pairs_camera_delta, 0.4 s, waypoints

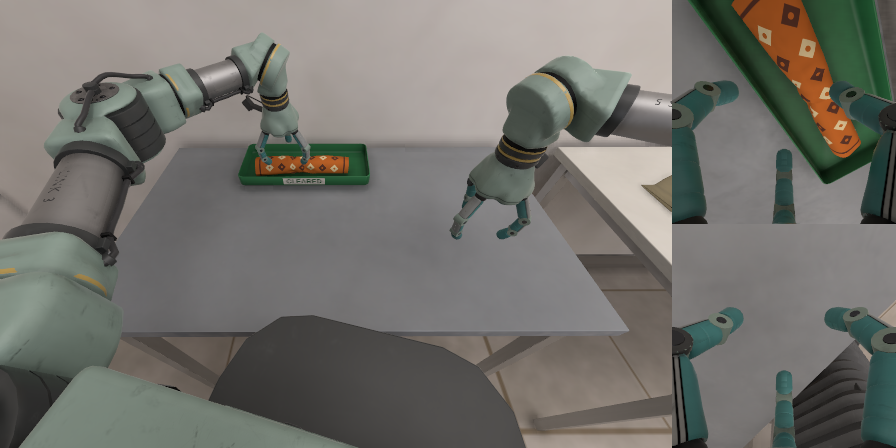R 271 -3 516, 0 65 76, 1 76 -65, 80, tips 0 -48 147, 42 24 147, -41 24 147. L -132 -193 715, 0 49 87, -1 -87 49, 89, tips 0 53 147, 45 -26 147, -45 -26 147. Camera 518, 0 -65 -76

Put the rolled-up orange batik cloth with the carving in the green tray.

R: position x=-1 y=+0 z=-1 grip=+1 thumb thumb_x=+0 thumb_y=+0 thumb_z=+0 index index_x=+0 index_y=+0 index_z=+0 middle middle_x=+0 middle_y=+0 middle_z=+0 | L: position x=-87 y=+36 z=-80 rotation rx=-5.2 ry=+0.0 rz=+0.0 grip=+1 thumb thumb_x=+0 thumb_y=+0 thumb_z=+0 index index_x=+0 index_y=+0 index_z=+0 middle middle_x=+0 middle_y=+0 middle_z=+0
